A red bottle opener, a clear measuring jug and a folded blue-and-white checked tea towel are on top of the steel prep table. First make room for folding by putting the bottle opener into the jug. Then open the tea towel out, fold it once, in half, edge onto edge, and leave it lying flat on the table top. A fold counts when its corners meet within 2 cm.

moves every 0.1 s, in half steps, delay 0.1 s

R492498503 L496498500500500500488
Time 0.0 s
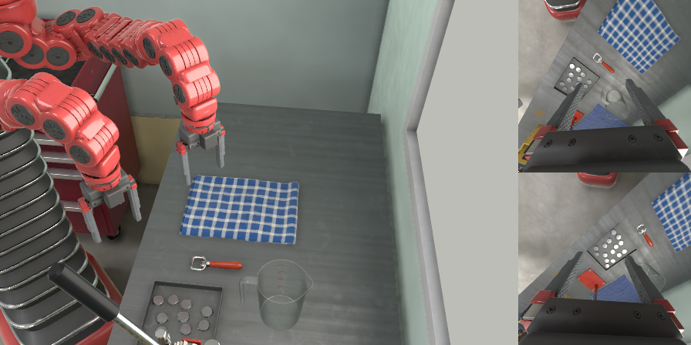C546 R428717417500600500578500563080e381650434 L469717458500600500578500563080e437655495

L501510497499496498500
R492498503 L506528491498488494500
L517556482498478489500e496546483
Re501504497 L524580475496470486500e492562477
L529602467494462483500e489582476
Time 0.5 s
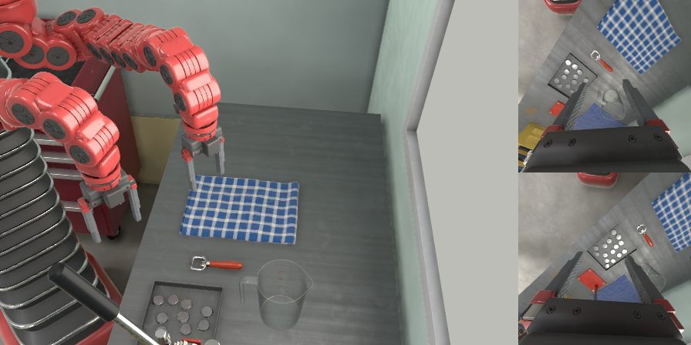C546 R428716417500600500578500563080e381650435 L471723456503600499573498569068e437657495

L530612466491458479500e485584477
Re498500497 L519600471492462481500e482574483
L508570483493472485500
L500544488495484489500e483550489
Re502508499 L497532495496488491500e478574488
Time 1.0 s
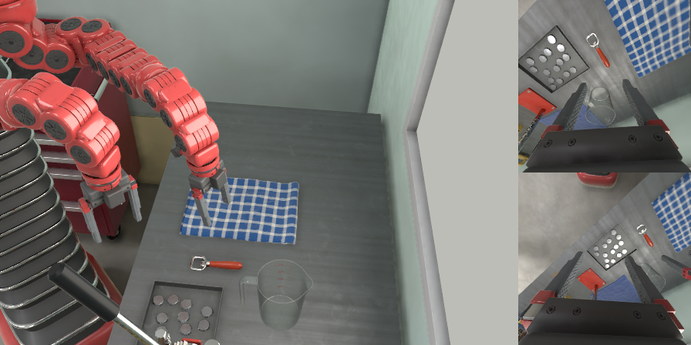C546 R428717417500600500578500563080e381650434 L476743450514599497553495585068e434673491

L497526492495488492500e472592471
L498528497496486493500e462594463
L494532499497486495500e461582458
L493536504500486496500e465564465
L491540504497484492500e452566459
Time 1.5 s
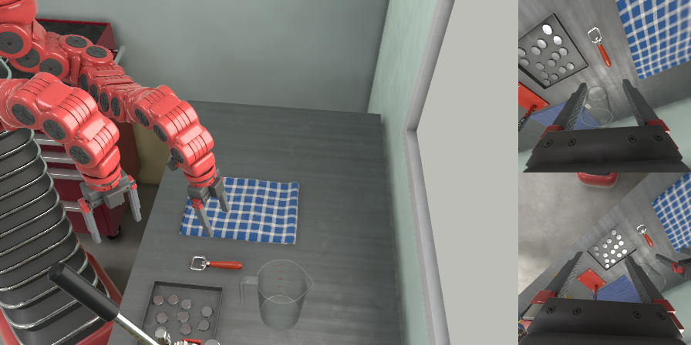C546 R428717417500600500578500563080e381650435 L476750449519598496545495589068e428689486

L486548504496480491500e437574450
L479558504493478490500e424582445
L476566506493476490500e423582447
L468578509494472487500e412590445
L464588514493468485500e409602452
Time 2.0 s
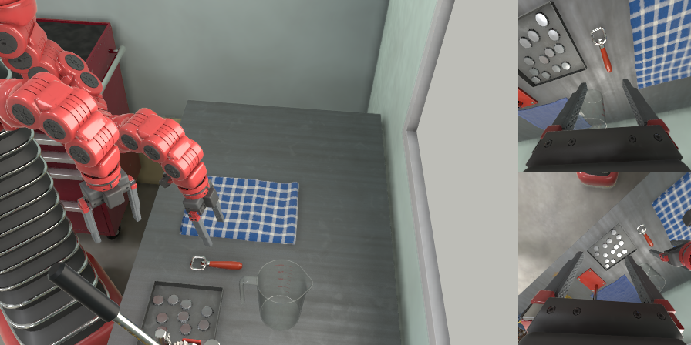C546 R428717417500600500578500563080e381650435 L473762450525597494531498595068e414704477

L465580516493470485500e418596465
L473558513496476486500
L485530507
L492512503500492496500
hold
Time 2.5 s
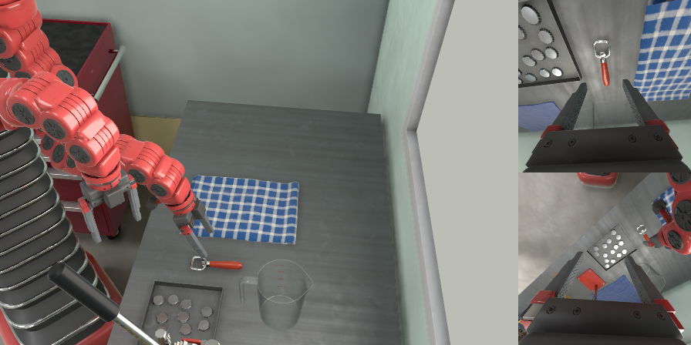C546 R428717417500600500578500563080e382650435 L468775452534594496513500599068e398721470

hold
hold
hold
hold
hold
